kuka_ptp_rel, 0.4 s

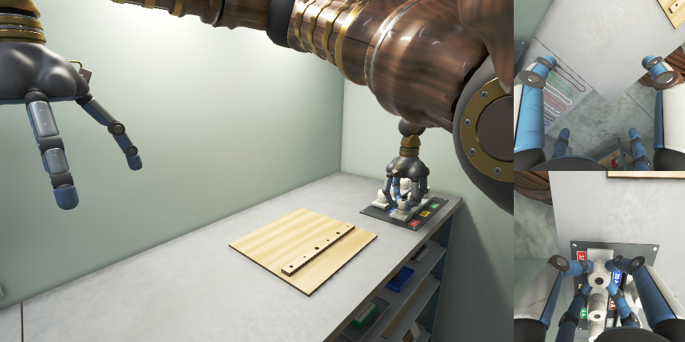R joints 91 98 -113 126 82 -67 77, 446 -506 69, 0 0 -100, 74 -67 0, 36, tips 0 -28 178, 28 0 178, 0 28 178, -28 0 178. L joints -31 108 78 108 -111 -95 10, 578 453 391, 0 0 -100, 0 -100 0, 195, tips 0 110 179, 110 0 179, 0 -110 179, -110 0 179. Torso joints 318. Base. Camera 95 468 501, 74 -61 -30, -65 -76 -5

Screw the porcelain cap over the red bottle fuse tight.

R: PTP_REL {A1 0.99, A2 -2.89, A3 1.62, A4 -0.12, A5 -1.41, A6 -3.04, A7 40.62}
R: GRIP(21.8)
L: PTP_REL {A1 0.01, A2 -0.11, A3 0.14, A4 0.11, A5 0.15, A6 0.12, A7 -0.05}
SET_torso({t1 1.9})
